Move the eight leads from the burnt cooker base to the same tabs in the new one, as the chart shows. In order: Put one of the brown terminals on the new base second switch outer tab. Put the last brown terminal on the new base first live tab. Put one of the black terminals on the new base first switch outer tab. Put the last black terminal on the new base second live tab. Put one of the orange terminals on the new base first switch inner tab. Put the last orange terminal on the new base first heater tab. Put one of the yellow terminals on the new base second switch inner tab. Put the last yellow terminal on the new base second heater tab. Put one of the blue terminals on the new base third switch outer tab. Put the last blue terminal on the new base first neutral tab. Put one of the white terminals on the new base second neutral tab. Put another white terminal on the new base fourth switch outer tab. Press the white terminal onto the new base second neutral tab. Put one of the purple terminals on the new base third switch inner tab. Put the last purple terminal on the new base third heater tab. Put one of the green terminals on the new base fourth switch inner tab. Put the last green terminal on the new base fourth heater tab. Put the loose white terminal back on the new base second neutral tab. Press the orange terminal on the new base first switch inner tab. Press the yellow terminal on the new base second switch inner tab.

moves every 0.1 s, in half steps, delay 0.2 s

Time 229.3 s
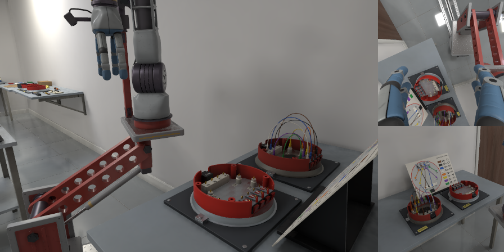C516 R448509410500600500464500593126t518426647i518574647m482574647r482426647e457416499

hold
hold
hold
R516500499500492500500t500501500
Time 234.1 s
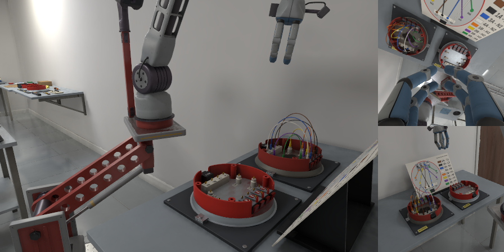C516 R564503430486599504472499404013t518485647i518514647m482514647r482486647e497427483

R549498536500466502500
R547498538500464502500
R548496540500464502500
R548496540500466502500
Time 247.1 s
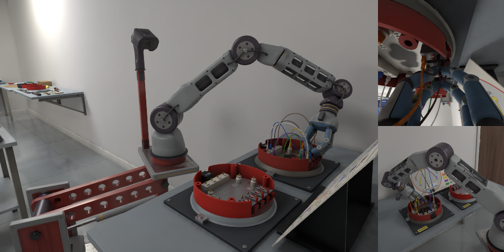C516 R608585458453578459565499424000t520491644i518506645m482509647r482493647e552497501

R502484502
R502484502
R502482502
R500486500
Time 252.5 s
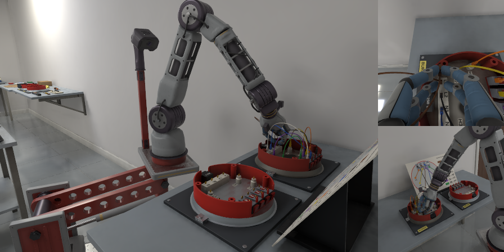C516 R590585494544579543568501427000t520491644i518506644m482513646r482489647e506466499

R505506503
R502502502
hold
hold
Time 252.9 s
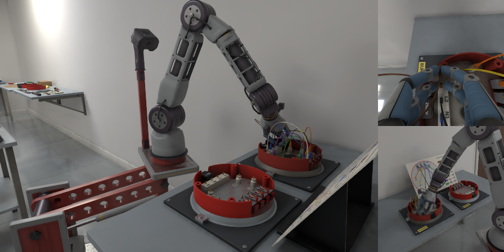C516 R591586495544579542568501427000t520491644i518506644m482513646r482489647e507466498

Rm500495500r500503499
hold
hold
Rr500505499
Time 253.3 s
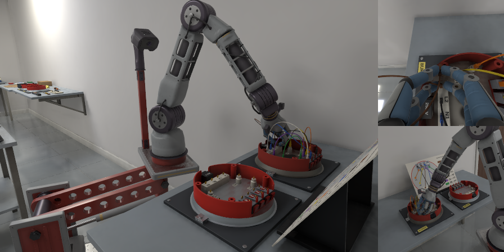C516 R591586495544579542568501427000t520491644i518506644m482510646r482490647e507466499

Rm500497500r500507499
Rm500495500r500509499
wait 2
Rm500498498r500502497
Rm500497497r500502496
Rm500496495r500501496
Rm500495495r500504495
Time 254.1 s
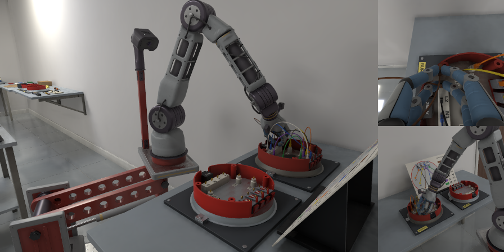C516 R591586495544579542568501427000t520491644i518506644m482509647r482491648e507466499

Rt499524486i500459467m500491497r500509497
Rt499515493i500475486m500471485r500529485
Rt499527482i500460468m500457467r500544468
Rt499533477i500455460m500453459r500547459
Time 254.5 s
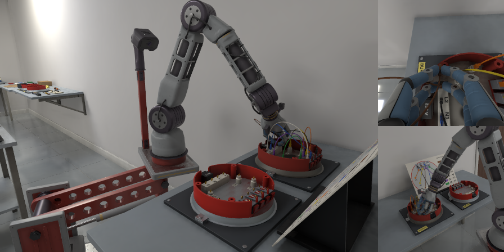C516 R591586495544579542568501427000t519491644i518506645m482508645r482490645e507466498

hold
hold
R500498500t500534474i500453456m500452455r500548456
R500494500t500535473i500452453m500451452r500549453
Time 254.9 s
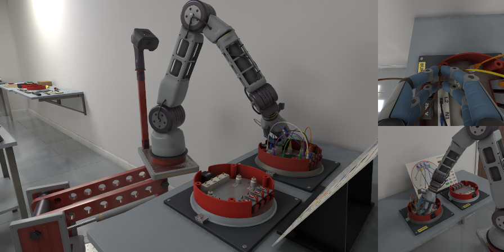C516 R591586495544579542568501427000t518491644i518506645m482507645r482492645e507466498

R500492498t500536473
R500490498t500535473r500550452
R500486498
R500484498
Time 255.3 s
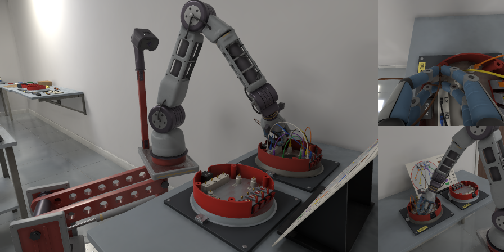C516 R591586495544579543568501427000t518491644i518506645m482507645r482492645e507466499

R500484498
R498488498
R498490500
R500488500
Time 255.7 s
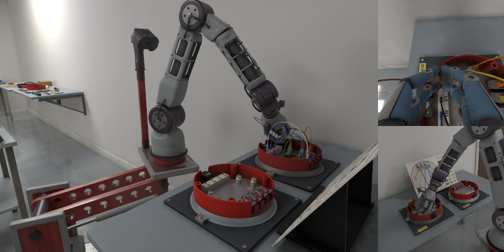C516 R591583495544579542568501427000t518491644i518506645m482507645r482492645e505465500

hold
hold
hold
R500474502498500502500t500533477i500454458m500453457r500547458
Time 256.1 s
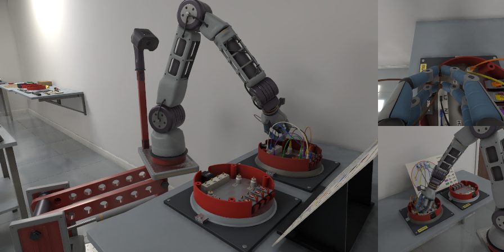C516 R591581495544579542568501427000t518491644i518506645m482507645r482492645e504465500

R500444502497500505500t500531479i500456462m500455461r500545462
R500418500493500509500t500529481i500457465m500456464r500544465
R501406496488500514500t500528482i500458467m500457466r500543467
R496402487485500519500i500459468m500458467r500542468
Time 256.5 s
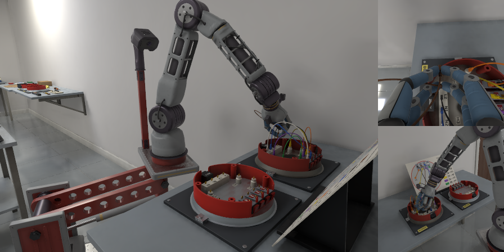C516 R591573495542581541568501427000t518491644i518506645m482507645r482492645e498462504

R489408473483500521500t500527483i500460469m500459468r500541469
R480422453481502522500
R470442434481502522500t500526484i500461470m500460470r500540470
R464466421483500521500
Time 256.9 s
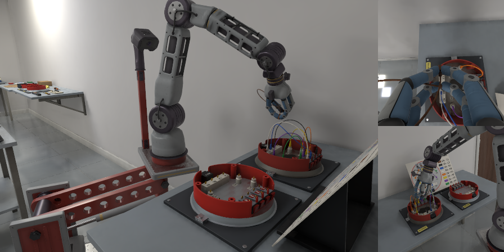C516 R589553490530590531568502427000t518491644i518506645m482507645r482492645e490460509

R461484413483500521500
R460494408481500522500
R460498408481502522500
R458502408481502522500
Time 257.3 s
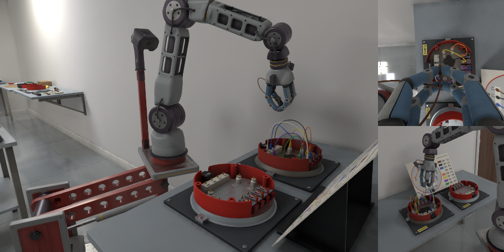C516 R580546472516597518567503426000t518491644i518506645m482507645r482492645e491461506

R458502408481500522500
R458504408481500522500
R458504408481500522500
R458502408481500522500
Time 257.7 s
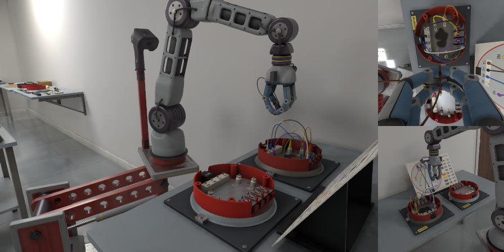C516 R571546451501600504566503425000t518491644i518506645m482507645r482492645e495462501

R460504408481500522500
R460504408481500522500
R458504408481500522500
R458508408481500522500
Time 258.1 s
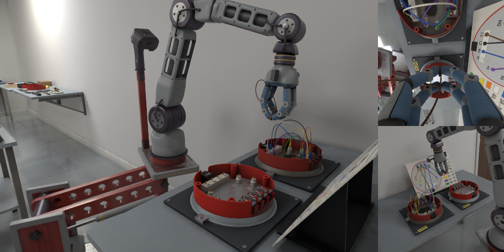C516 R561546431485598490565502424000t518491644i518506645m482507645r482492645e500465495

R460514410481500522500
R463530415481500522500
R467548425481498522500
R474570444481498522500
